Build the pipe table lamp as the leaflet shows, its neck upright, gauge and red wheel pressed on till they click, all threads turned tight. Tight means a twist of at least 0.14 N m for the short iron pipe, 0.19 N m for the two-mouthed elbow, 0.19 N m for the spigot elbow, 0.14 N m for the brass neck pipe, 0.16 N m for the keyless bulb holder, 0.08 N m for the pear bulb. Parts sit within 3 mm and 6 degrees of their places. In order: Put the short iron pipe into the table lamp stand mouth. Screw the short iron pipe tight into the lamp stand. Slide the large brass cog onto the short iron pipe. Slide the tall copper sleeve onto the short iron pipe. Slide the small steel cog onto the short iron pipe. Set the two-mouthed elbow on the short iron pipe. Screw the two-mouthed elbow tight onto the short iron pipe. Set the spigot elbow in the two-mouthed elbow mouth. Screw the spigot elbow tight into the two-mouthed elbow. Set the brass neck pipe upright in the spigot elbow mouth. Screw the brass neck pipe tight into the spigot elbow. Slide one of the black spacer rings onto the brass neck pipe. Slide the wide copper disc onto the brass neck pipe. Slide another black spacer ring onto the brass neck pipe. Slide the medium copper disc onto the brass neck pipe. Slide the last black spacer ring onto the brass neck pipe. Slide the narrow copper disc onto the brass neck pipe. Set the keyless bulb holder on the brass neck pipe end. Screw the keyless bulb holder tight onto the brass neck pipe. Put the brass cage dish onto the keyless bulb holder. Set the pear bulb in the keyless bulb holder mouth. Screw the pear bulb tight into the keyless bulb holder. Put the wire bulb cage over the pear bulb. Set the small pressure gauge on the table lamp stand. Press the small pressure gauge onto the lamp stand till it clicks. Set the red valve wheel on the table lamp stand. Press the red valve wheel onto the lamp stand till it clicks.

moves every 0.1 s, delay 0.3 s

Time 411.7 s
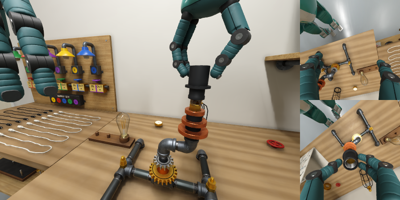C515 R524500306499600500432500573035t500474646i512526647m488526646e593457284 L460503287500600500420500559126t500576645i512426647m488426647e390455263 E496516

Rt500502499i500498499m500501500
Rt500510496i500493497m500495498
Rt500518493i500486496m500489496
Rt500523490i500482494m500484494
R500500500500504500500t500522491
R500500500500522500500m500485495e501493498
R499499500501541500500
R499500500501550500500
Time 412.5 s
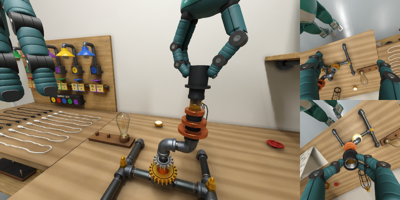C515 R524501306500600500431500572025t500479645i512522646m488522646e593457284 L460503287500600500420500559126t500576645i512426647m488426647e390455263 E496516

R500500500500551500500
R500500501500552500500
R499500501501552500500
R500500501501552500500e500491497
R500500501501553500500
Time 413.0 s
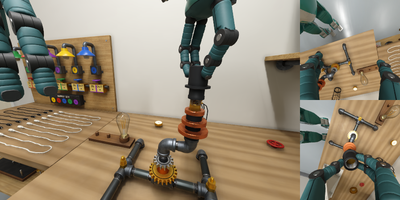C515 R524501306500600500493500600025t500479645i512522646m488522646e594454283 L460503287500600500420500559126t500576645i512426647m488426647e390455263 E496516

R500500501501553500500
R500500501500552500500
R501500501500552500500
R501500501501552500500e500490497
R501500501501552500500
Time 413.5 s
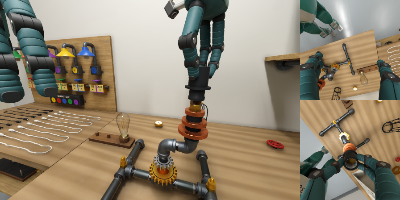C515 R523501306500600501579499562025t500479645i512522646m488522646e593450282 L460503287500600500420500559126t500576645i512426647m488426647e390455262 E496516

R501500501501552500500
R501499501500552500500
R501500500500552500500
R501500500500552500500e499490496
R501499500501552500500
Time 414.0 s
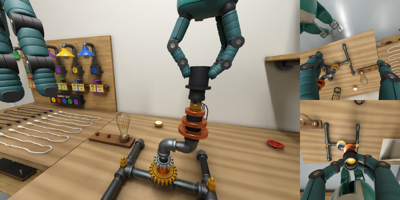C515 R523501306500600500595500470025t500479645i512522646m488522646e593446281 L460503287500600500420500559126t500576645i512426647m488426647e390455263 E496516

R502500500501552500500
R501500500500552500500
R501500500500552500500
R501499500501552500500
R501500499501552500500e499488495
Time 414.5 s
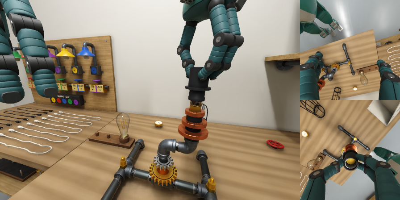C515 R523501307500600500529500404025t500479645i512521646m488521646e593442279 L460503287500600500420500559126t500576645i512426647m488426647e390455262 E496516

R501500499500552500500
R501499499500552500500
R501499500501552499500
R500500499501552499500
R500500499501549500500
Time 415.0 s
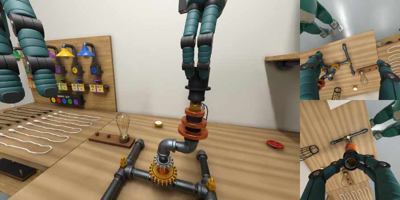C515 R524501306499600499437499422025t500479645i512521646m488521646e592437277 L460503287500600500420500559126t500576645i512426647m488426647e390455262 E496516

R500499500500530500500
R500499500500511500500
hold
hold
hold
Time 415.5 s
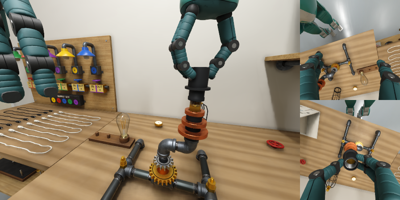C515 R524501306499600500400499495025t500479645i512521646m488521646e592434275 L460503287500600500420500559126t500576645i512426647m488426647e390455262 E496516

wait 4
Rt500511497i500491498m500492498
R500499500500498499500t500499500i500499500m500499500
R500499500500492499500t500499500i500501500m500501500
R500499500500483500500t500498500i500503500m500503500
R500500501500468500500t500497500i500504500m500504500e501503502
R500500501500454500500t500494500i500506500m500506500
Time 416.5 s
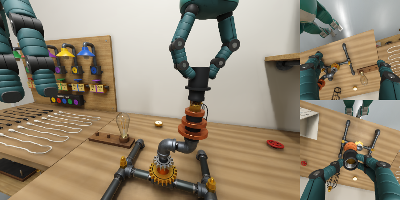C515 R524501306499600500400499495027t500478646i512522647m488522646e591434275 L460503287500600500420500559126t500576645i512426647m488426647e390455262 E496516

R500500500500447500500i500504500
R500499500500445500500
R500501500499445500500i500501500
R499501500499445500500
R499500500500446500500e499506503
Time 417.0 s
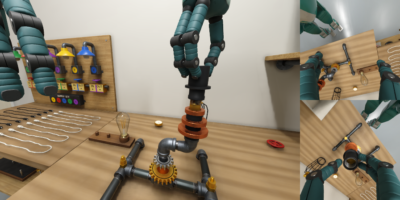C515 R524500306500600500424500435039t500472646i512528647m488528646e592436277 L460503287500600500420500559126t500576645i512426647m488426647e390455263 E496516

R499500500500445500500
R499500500500445500500
R500501500500446500500
R500500500500445500500
R500500499500445500500e500506502
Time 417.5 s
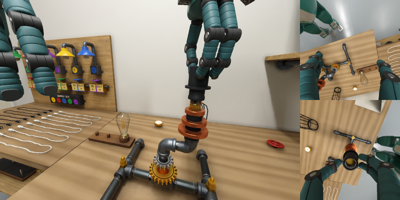C515 R524500307500600500516500401041t500470646i512529647m488529646e593441279 L460503287500600500420500559126t500576645i512426647m488426647e390455262 E496516

R499500499500446500500
R499499499500446500500
R500500500500445499500
R500500500500445500500
R500500499499446500500e501505501
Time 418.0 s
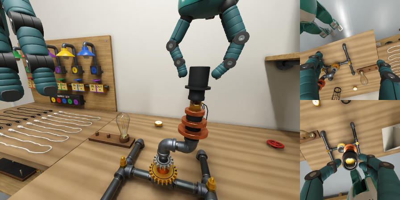C515 R523501306500600500592500461041t500470646i512529647m488529646e593446280 L460503287500600500420500559126t500576645i512426647m488426647e390455262 E496516

R500500499499446500500
R500500500500446500500
R501501500500445500500
R501500500500445500500
R501500500500445500500e500505501
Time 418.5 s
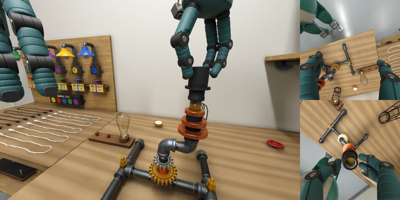C515 R523501306500600500581500558041t500470646i512529647m488529646e593450282 L460503287500600500420500559126t500576645i512426647m488426647e390455262 E496516

R501500500500446500500
R500500500499446500500
R500500500499445499500
R501500501500449500500t500505500i500495500m500497501
R500500500500469500500t500506500m500496501
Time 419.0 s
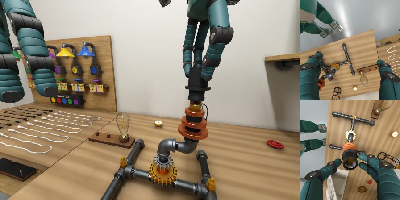C515 R524501306499600501493499600041t500470646i512529647m488529646e594454282 L460503287500600500420500559126t500576645i512426647m488426647e390455262 E496516

R500500500500489500500t500506500i500495500m500496500
R500499500500498500500t500506500i500495500m500494500
R500500500t500506500i500495500m500494500
Rt500500499i500499500m500495500
Rt500502499i500498499m500499499
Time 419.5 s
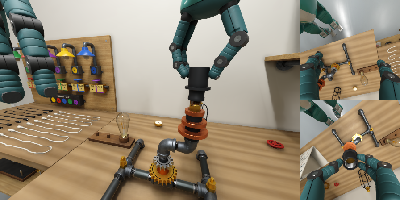C515 R524501306499600500431499572032t500476646i512524647m488526647e593457284 L460503287500600500420500559126t500576645i512426647m488426647e390455262 E496516

Rt500513495i500491497m500493497
Rt500523491i500484495m500486495
Rt500529487i500478492m500480493
R500500500500504500500
R500500500500522500500
R499500500500540500500t500526488e500491498
R499500500501550500500
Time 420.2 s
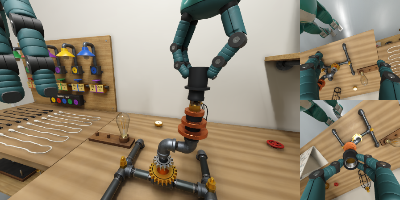C515 R524501306499600500431500572025t500479645i512522646m488521646e593458283 L460503287500600500420500559126t500576645i512426647m488426647e390455262 E496516

R499500500501552500500t500524490i500480493m500483494
R499500500500552500500t500519493i500484495m500487496
R499500501500552500500
R500500501501552500500
R500500501501551500500e500491498
